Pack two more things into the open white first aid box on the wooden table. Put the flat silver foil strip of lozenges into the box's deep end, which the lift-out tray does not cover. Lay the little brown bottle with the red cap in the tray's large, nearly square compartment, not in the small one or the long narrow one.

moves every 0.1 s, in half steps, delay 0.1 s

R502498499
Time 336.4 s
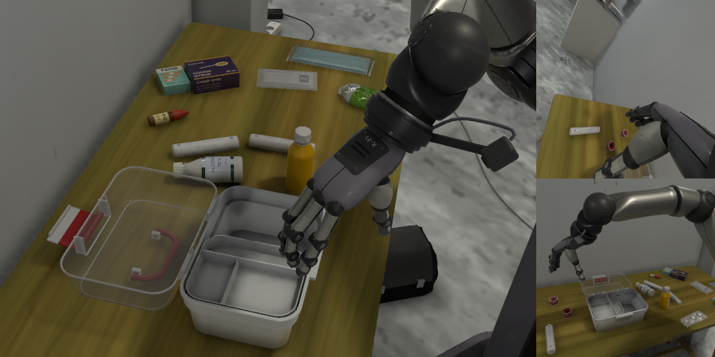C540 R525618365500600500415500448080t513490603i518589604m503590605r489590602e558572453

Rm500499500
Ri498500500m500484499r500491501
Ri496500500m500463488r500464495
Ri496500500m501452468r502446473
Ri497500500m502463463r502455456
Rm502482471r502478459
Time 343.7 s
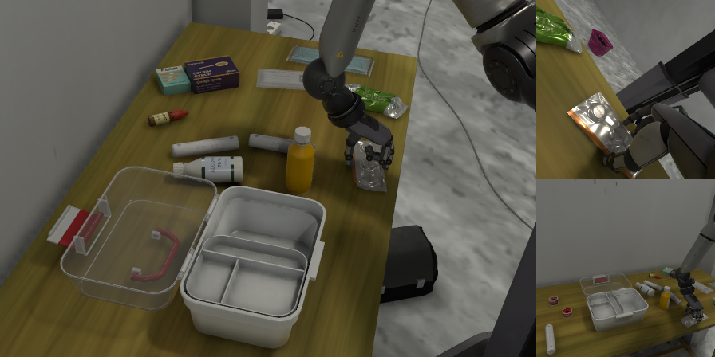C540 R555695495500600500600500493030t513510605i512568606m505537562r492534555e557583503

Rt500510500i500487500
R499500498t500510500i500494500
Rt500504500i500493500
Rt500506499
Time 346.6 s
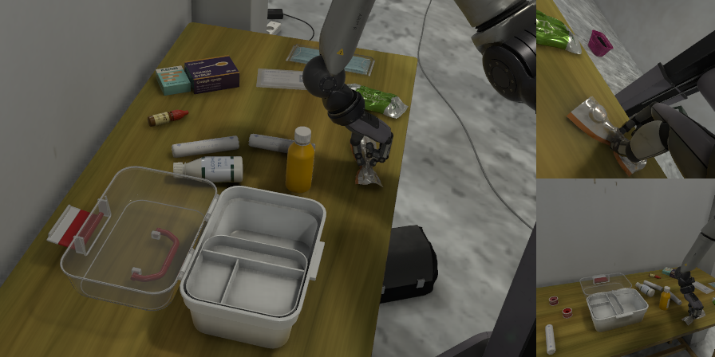C540 R555692495500600500600500494003t513527605i514549605m505537560r492534554e560579502

R482370474502460499500e564412427
R472358462502448499500e567408391
R461356443502440499500e563418373
R448364430499434498500e559434373
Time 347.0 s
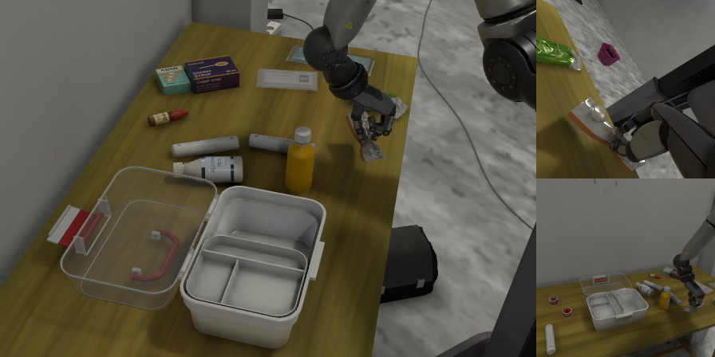C540 R552673491499600500599501515003t513527605i514549606m505537561r492534554e570566489

R435380413499430498500e541458390
R423400397499426498500e520478411
R414426383499424498500e492496423
R405450373499424498500e466512439
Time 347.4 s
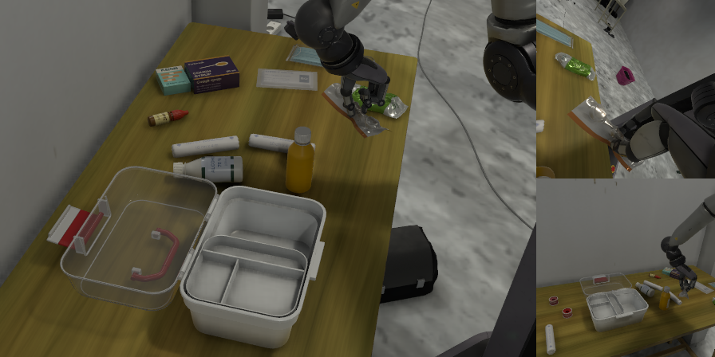C540 R542655479500600500587500550003t513527605i514549606m505537561r492534554e575561474

R402478368499424498500r500500501e436530464
R401500366500426500500e411548486
R400520369500430500500e404560476
R401536372499434502500e410564449
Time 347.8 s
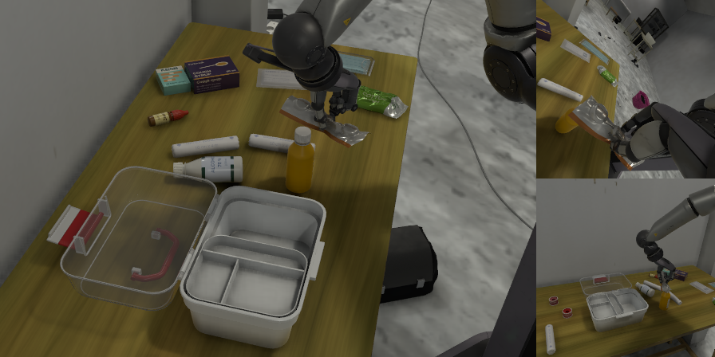C540 R527651459501600501560499580003t513527605i514549606m505537561r492534555e564566469

R409550380499440502500e425566426
R421562392498448501500e437566420
R441568417498460501500e451560433
R459566445498470501500e463550450
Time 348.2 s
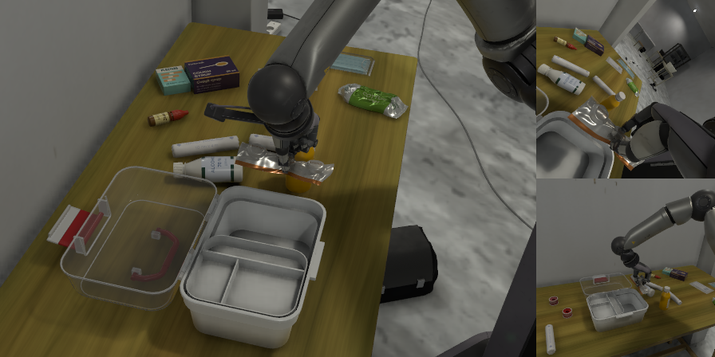C540 R514659441501600501533499594003t513527605i514549606m505537561r492534555e553576457

R477550471e477532471
R490530486
R498512494499496502500
hold
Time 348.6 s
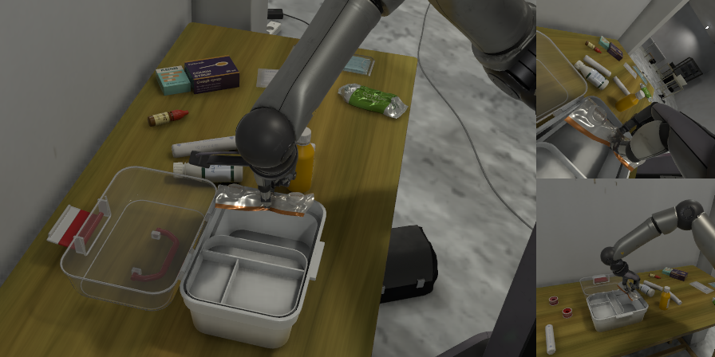C540 R509666436501600501523499597003t513527605i514549606m505537561r492534555e550580453

hold
hold
hold
hold
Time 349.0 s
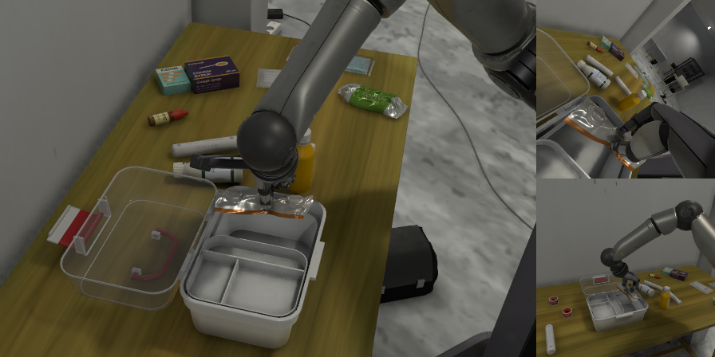C540 R509667436500600500523500597003t513527605i514549606m505537561r492534555e550580453

R502498501
hold
hold
hold
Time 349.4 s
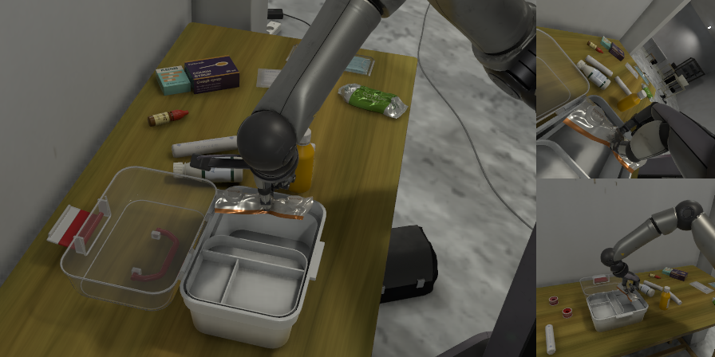C540 R509667436500600500523500597003t513527605i514549606m505537561r492534555e550580454

R502518501500510500500
R502538501500518500500
R502560501500520500500
R502574499500516500500
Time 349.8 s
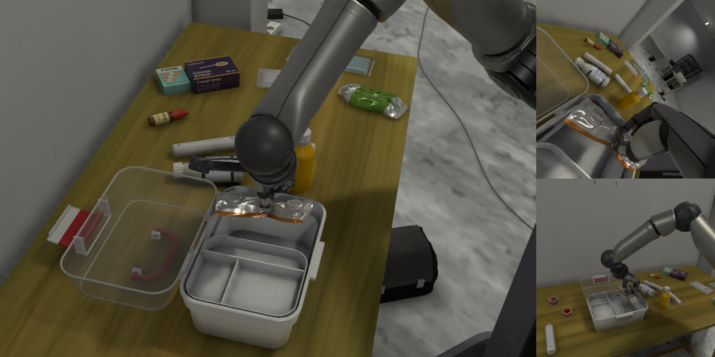C540 R510671436500600500529500596003t513527605i514549606m505537561r492534555e548583453

R502580499
R504584499
R504582499
R504578499e481546476
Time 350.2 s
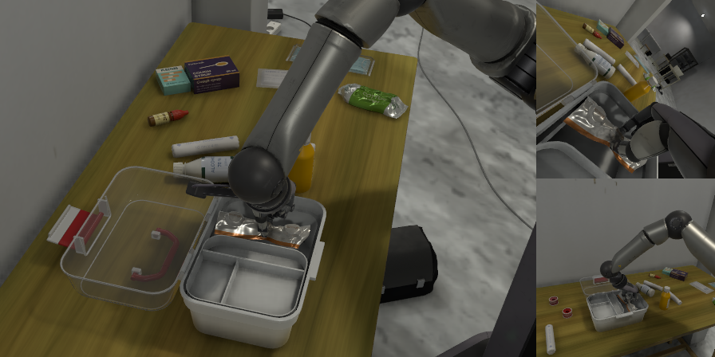C540 R510684436500600500533500594003t513527605i514549606m505537561r492534555e544590450

R502568499
R502554499
R502534499
hold
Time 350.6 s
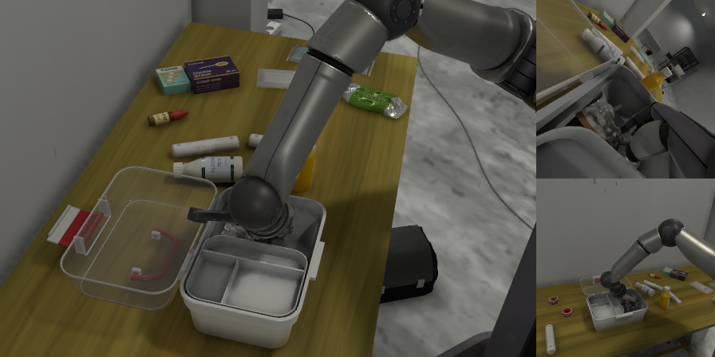C540 R510693436500600500533500594003t513527605i513549606m505537561r492534555e542596447

hold
hold
hold
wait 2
Rt500498500i500502500
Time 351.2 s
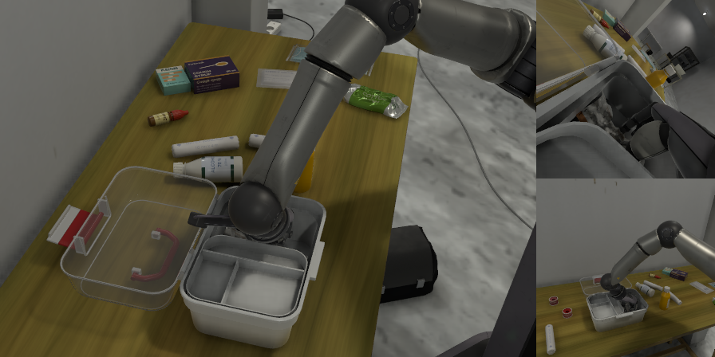C540 R510694436500600500533500594003t513527605i513549606m505537561r492534555e541597447

Rt500488501i499513501m500500501
Rt500480500i499523500r500500501
Rt500480499i499522499
Rt500485499
Rt500493499
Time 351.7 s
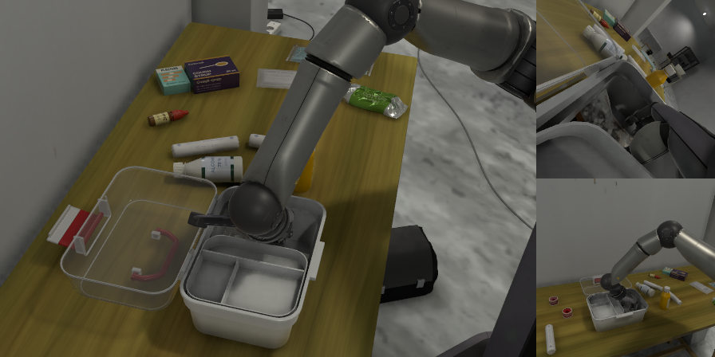C540 R510694436500600500533500594033t513508605i512571606m505537562r492534555e541597447

hold
hold
hold
R502476499
R502452499
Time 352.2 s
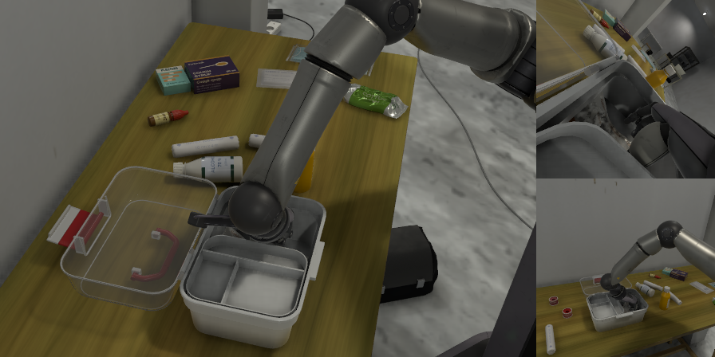C540 R510694436500600500533500594039t513504604i512575605m505537562r492534556e541596447

R502418499
R502394499
R502386499e534436524
R502394501
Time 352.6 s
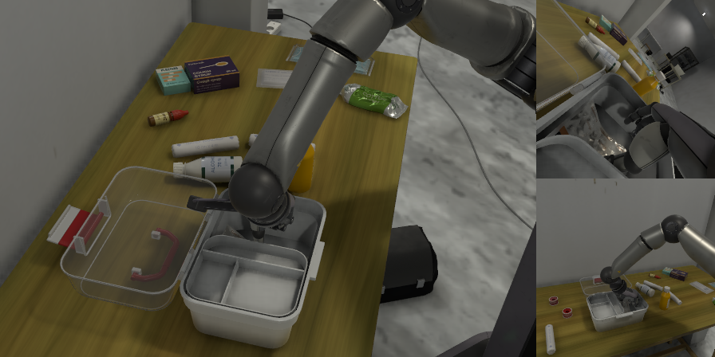C540 R510682436500600500533500594039t513504604i512575605m505537562r492534556e545588451

R495414512500498500500
R487436527500494500500
R470454556500488500500
R455468584502482499500
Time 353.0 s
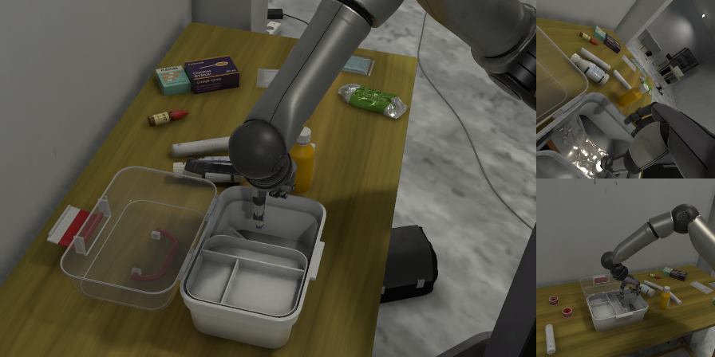C540 R508669438500600500531500595039t513504604i512575605m505537562r492534556e548582455

R440480611502474499500
R429488629500468500500e495494570
R424496641500464500500
R421502646501462502500
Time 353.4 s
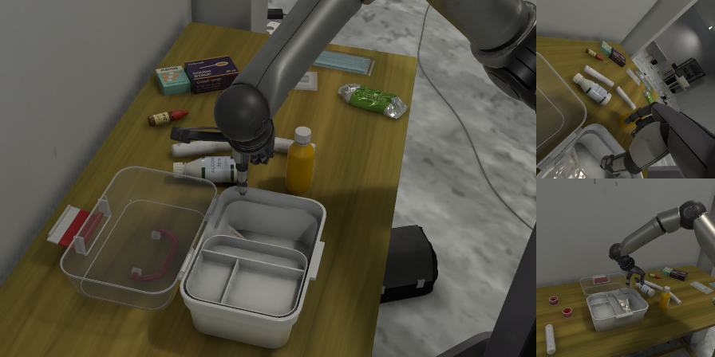C540 R499666455500600500519500598039t513504604i512575605m505537562r492534556e548581466

R422506647501460502500
R422510647502458501500
R421516646502456501500
R421520646502456501500e490534574
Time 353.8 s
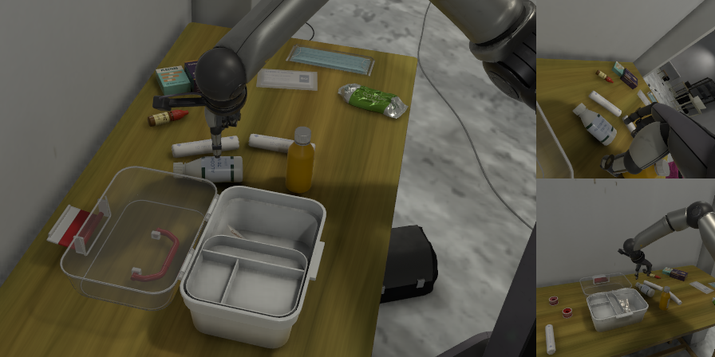C540 R486667477500600500498500600039t513504604i512575605m505537562r492534556e546583479

R421526646501456502500e487542570
R421532646501458502500
R421540646501460502500
R422546641502462501500
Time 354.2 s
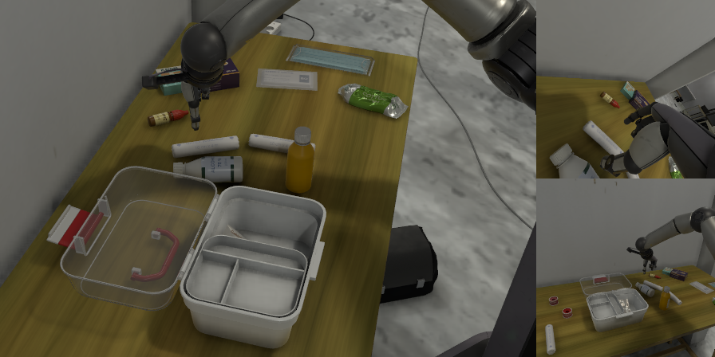C540 R474672499501600499475501597039t513504604i512575605m505537562r492534556e544590490

R429554631502466501500
R438560616502470501500
R455562588501478502500
R471558558501484502500
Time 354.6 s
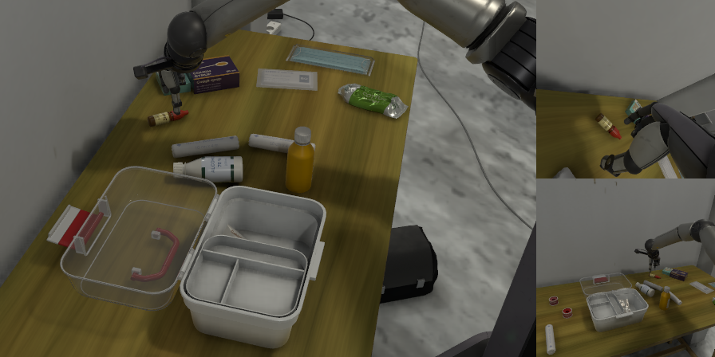C540 R463680518501600500459501591039t513504604i512575605m505537562r492534556e540604497

R486542531
hold
hold
hold
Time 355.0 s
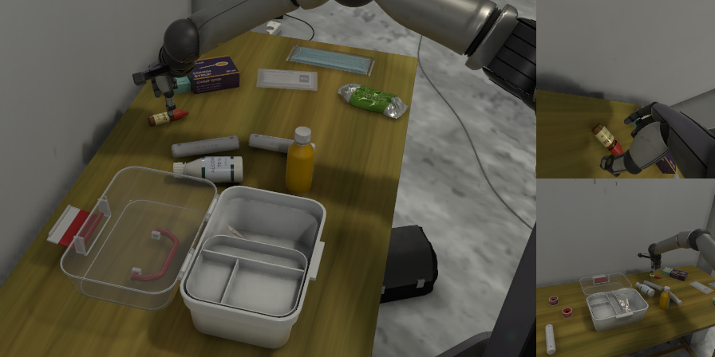C540 R460687524501600500454500589039t513504604i512575605m505537562r492534556e539609498

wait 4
R501498498
hold
hold
hold
R502508499t500506500i500495500
R502518499i500489500
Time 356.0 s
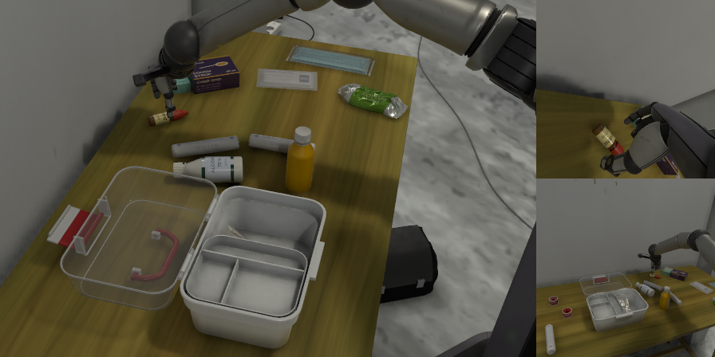C540 R460687524500600500454500589039t513504604i512575605m505537562r492534556e539609498

R502530499t500506500i500494500
R500534500t500504500i500495500
R502534499t500504500i500497500
R502528499t500504500
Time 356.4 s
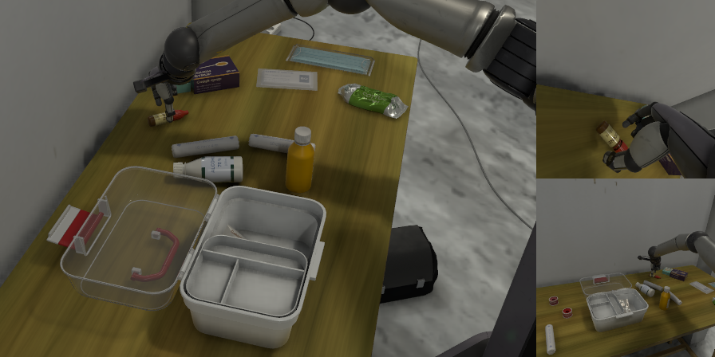C540 R460692524501600500454500589028t513511604i512567605m505537562r492534556e538613497

R502518499t500504500
Ri501496500
Ri500499500
R502500499t500503500i500496500
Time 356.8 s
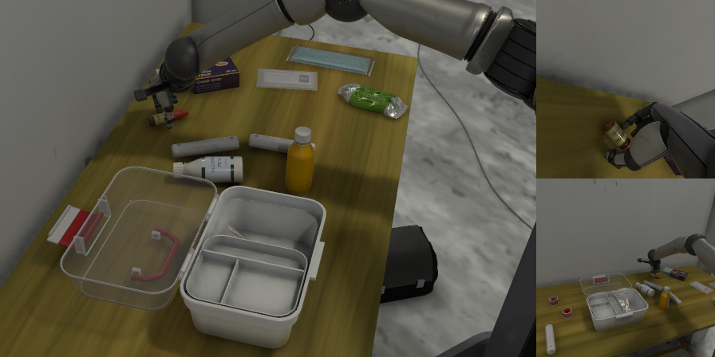C540 R460695524501600500454500589022t513514604i513563605m505537562r492534556e537614496

Rt500501500i500501500
hold
Rt500503500i500496500
Rt500511500i500488500
hold
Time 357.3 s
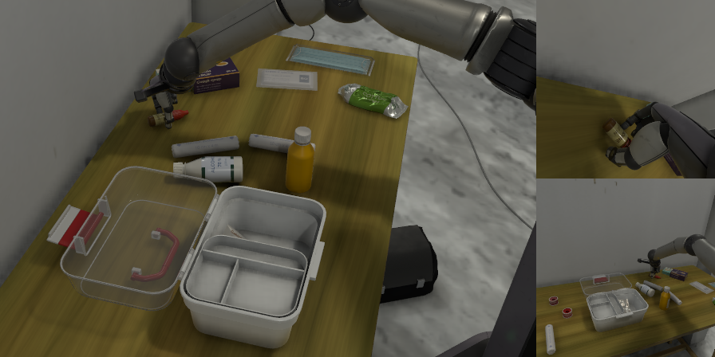C540 R460695524500600500454500589016t513519604i512559605m505537562r492534556e537615496

Rt500501500i500498500
Rt500505499i501494498m500500499r500500499
Rt501510497i502489496m500500497r500500497
Rt501515496i502486495
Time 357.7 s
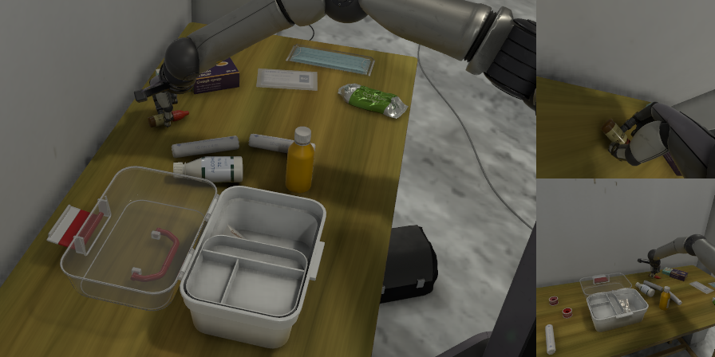C540 R460695524501600500454500589008t513524604i513552605m506537561r492534555e537615496

Ri502488496m500500497
Rm500500497r500500498
Rr500500498
Rm500500497r500500498
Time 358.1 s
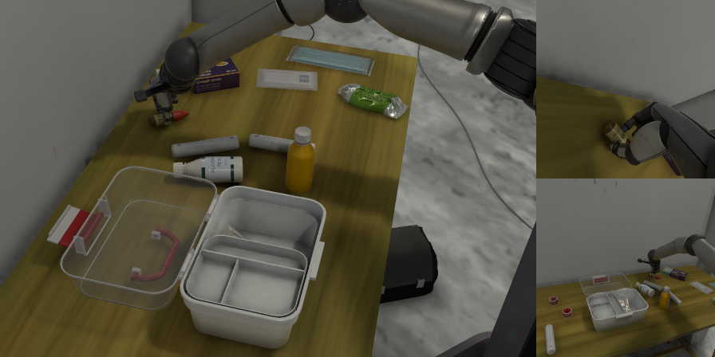C540 R460695524501600500454500589007t513525604i513552605m506537557r492534552e537615496

Rr500500498
hold
R504494499m500500498r500500498
R503474497
R505452490
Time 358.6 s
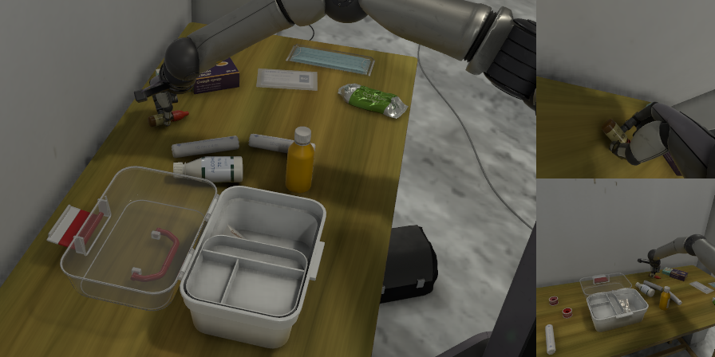C540 R460695524501600500454500589007t512525604i513552605m506537555r492534549e538614497

R512428469t502513496m500501498r500501498e515438500
R523416441e521416492
R536412408e526400480
R546416385e529400471
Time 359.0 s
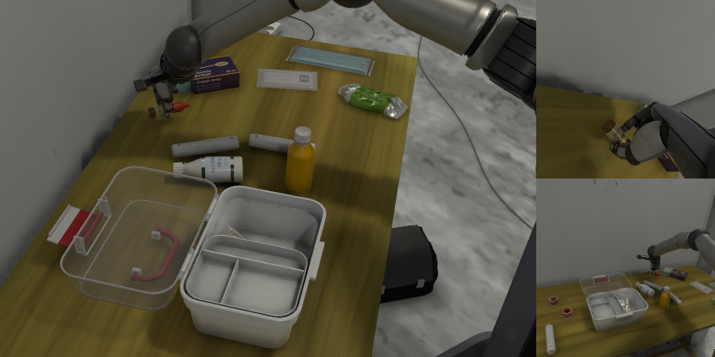C540 R461685519500600500454500589007t513525604i513552605m506538553r492535547e540603496

R554424368e530404460
R557434359e530414452
R560442354500498500500e528424444
R561450349
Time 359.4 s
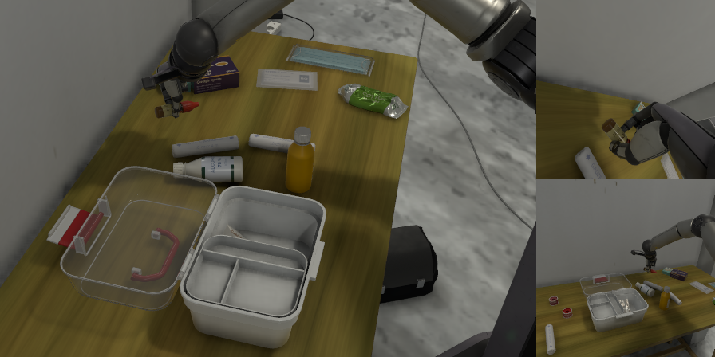C540 R469674499500600500454500589007t513525604i513552605m506538553r492535547e545589489

R561458345
R561464343
R561470343
R561476343
